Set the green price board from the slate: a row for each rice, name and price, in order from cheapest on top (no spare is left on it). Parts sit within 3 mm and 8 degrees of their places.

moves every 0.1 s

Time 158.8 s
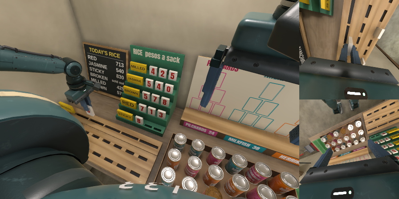C543 R535541282500600500417500556110e598496243 L429619359500600499458499409011e391525307 E534543

L551502490
L552502490
L551502490
L552502490
L552502490
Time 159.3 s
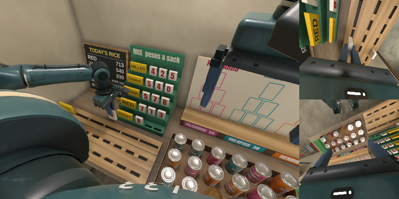C543 R535541282500600500417500556110e598496243 L458620353500600500458499409011e396549314 E534543

L551501490e530546517
L551501490e534537518
L551505492e539533518
L549511496
L543519504
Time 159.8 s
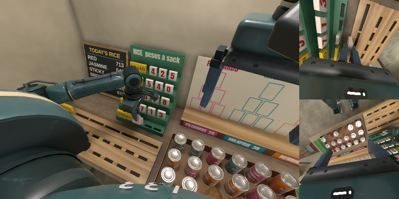C543 R535541282500600500417500556110e598496243 L487623349500600500458499409011e416571324 E534543

L532528513
L521529517
L511522514
L505513509
hold
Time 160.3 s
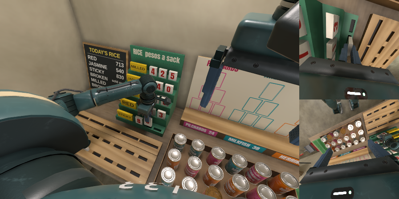C543 R535541282500600500417500556110e598496243 L497635355500600500458499409011e429579325 E534543

hold
hold
hold
L500503500
L500506500499500500500
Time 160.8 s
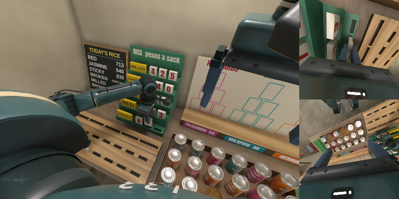C543 R535541282500600500417500556110e598497243 L497636356500600500458500409011e429579325 E534543

L500508499
L500509499
L500510500
L500510500
L500507500
